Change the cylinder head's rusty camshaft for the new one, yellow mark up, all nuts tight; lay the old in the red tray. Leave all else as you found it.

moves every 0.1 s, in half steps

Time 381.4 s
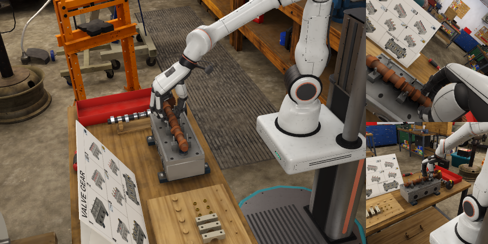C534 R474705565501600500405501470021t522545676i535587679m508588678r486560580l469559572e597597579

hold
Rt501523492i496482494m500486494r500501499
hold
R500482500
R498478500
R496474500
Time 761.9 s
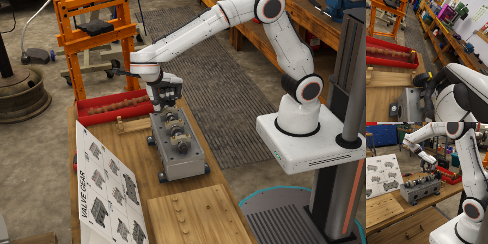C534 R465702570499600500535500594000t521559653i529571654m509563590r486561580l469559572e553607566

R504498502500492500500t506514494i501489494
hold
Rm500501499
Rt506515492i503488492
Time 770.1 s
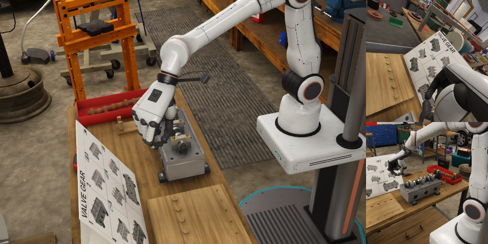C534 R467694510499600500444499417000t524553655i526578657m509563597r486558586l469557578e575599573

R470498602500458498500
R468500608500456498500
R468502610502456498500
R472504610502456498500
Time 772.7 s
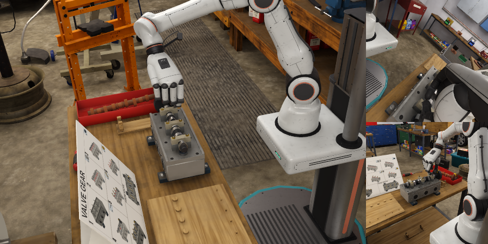C534 R476699573500600499542500409000t524553655i526578657m509563597r486558586l469557578e555606585

R502502500i501496498m500500498r500501498l501501498
R502504500t501505498m500500496r500501497l500501497
R502504500r500501497
R502504500m500500497r500501497l500501498
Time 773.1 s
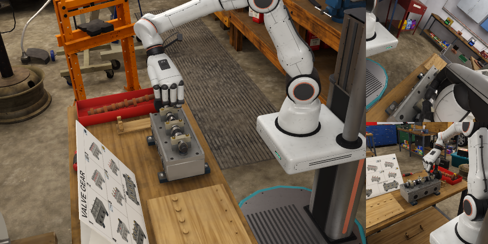C534 R476700573500600499542500409000t524553655i526578657m509563593r486559583l469558575e555606585

R502504500
R502504500m500501499
R502506500
R502506500
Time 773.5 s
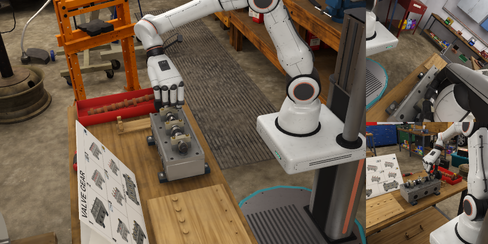C534 R476701573500600500542500409000t524553655i526578657m509563592r486560582l469559574e554606585

R502496500
hold
hold
hold
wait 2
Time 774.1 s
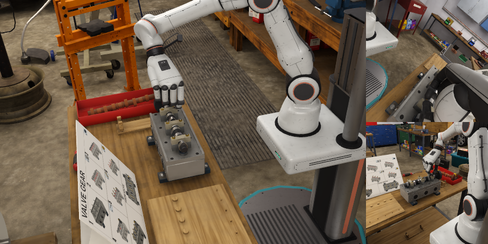C534 R476700573500600499542500409000t524553655i526578657m509564592r486560582l469559574e554606585

R502500500
R500500500500498500500
R500502500
R500504500
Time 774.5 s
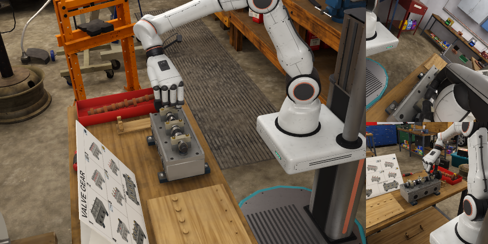C534 R476700572500600499543499410000t524553655i526578657m509564592r486560582l469559574e554606585

R502506500
R502498500
hold
hold
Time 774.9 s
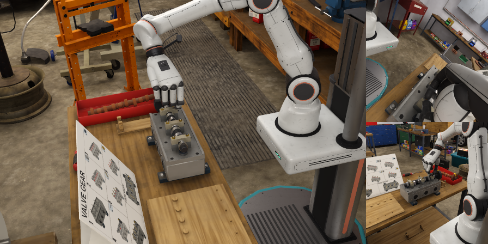C534 R476700572500600499543500410000t524553655i526578657m509564592r486560582l469559574e554606585

hold
hold
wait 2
R504500502
R506500502502502502500
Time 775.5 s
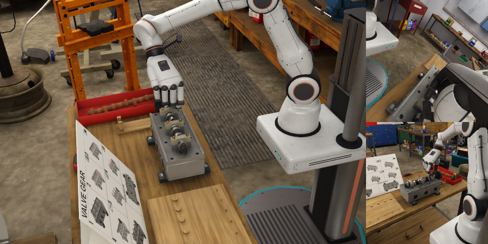C534 R476700572500600499543499410000t524553655i526578657m509564592r486560582l469559574e554606585

R506502502
R504504500
hold
hold
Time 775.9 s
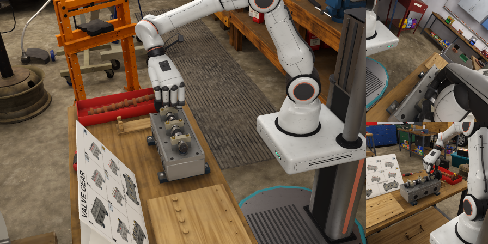C534 R476701573499600500542501409000t524553655i526578657m509564592r486560582l469559574e555605585

R502498500
hold
hold
hold
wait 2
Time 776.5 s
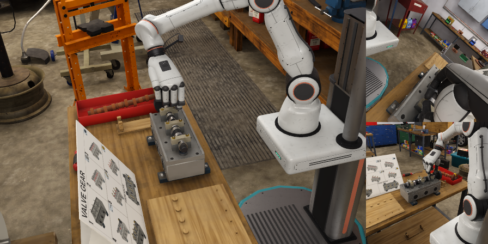C534 R476701573499600500542501409000t524553655i526578657m509564592r486560582l469559574e555605585

R500500500498516500500t502507497i501494496
R500500500498538500500t502509496i501491495m500500499r500501499l501500499
R500498502498566500500m500500498r500501498
R500498504500590500500l500501498
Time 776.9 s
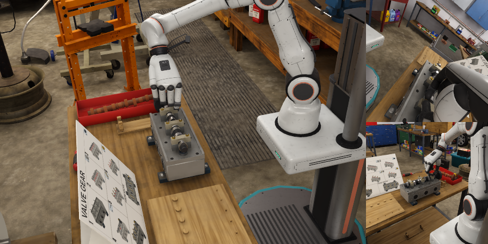C534 R476701573500600500514500401000t525553655i526578657m509564591r486560581l469559574e561603586

R502498504500598502500m500500498r499501498
R504498504500598504500
R504498504500592504500
R504498504502584504500
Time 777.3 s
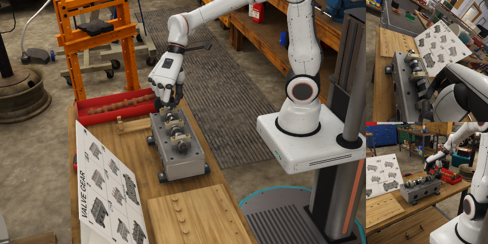C534 R476701573502600499445500417000t525553655i526578657m509564589r485561579l468560572e581598582

R504498502502572504500
R504498502502562504500
R504500502502556504500
R504500502502550504500
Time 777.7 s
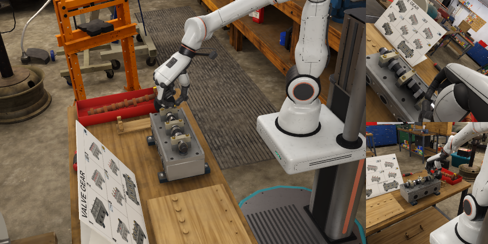C534 R476701574501600499411500454000t525553655i526578657m509564589r485561579l468560572e596597578

R504500502502546502500
R504500502502540502500
R504500502504536502500
R504500502504534500500
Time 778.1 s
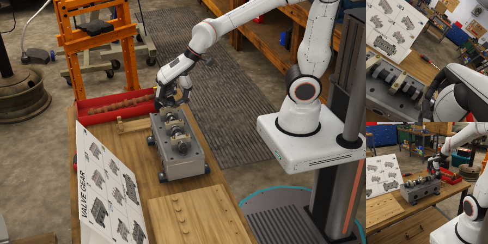C534 R477701574500600499401500485000t526553655i526578657m509564589r485561579l468560572e604597578

R504500502502534500500
R502500502502534500500
R502500502502534500500
R504500502502534500500
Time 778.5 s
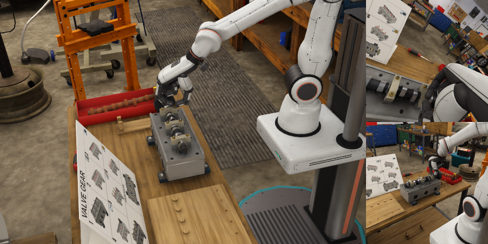C534 R477701574500600499401500511000t526553655i526578657m509564589r485561579l468560572e606598579

R504500502502536500500t499509495
R502500502502540500500
R504502502502550498500
R504502502502558500500
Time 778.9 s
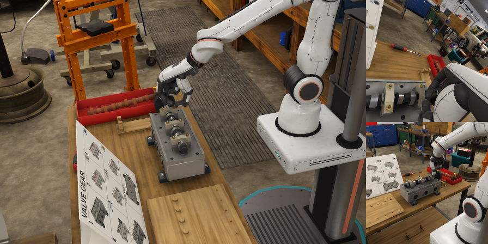C534 R477701574500600499409500542000t526553655i526578657m509564589r485561579l468560572e603597580

R504502500502566500500
R506502500500576498500
R504504498500584498500
R504506496502590498500
